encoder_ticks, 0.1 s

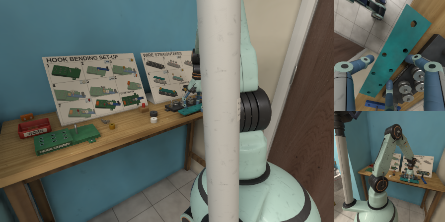R joints 47 14 120 12 39 -44, 259 -296 22, 0 -1 -100, 98 -20 1, 78, tips 0 -47 146, 41 23 146, -41 24 147. Torso joints 200. Base. Camera -162 439 364, 59 -70 -41, -76 -65 2
2581,2206,3416,2179,2487,1547,78,0,-47,146,41,23,146,-41,24,147,200,0,0,2048

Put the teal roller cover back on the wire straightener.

2581,2206,3416,2179,2487,1547,72,0,-42,146,37,21,146,-37,22,147,200,0,0,2048
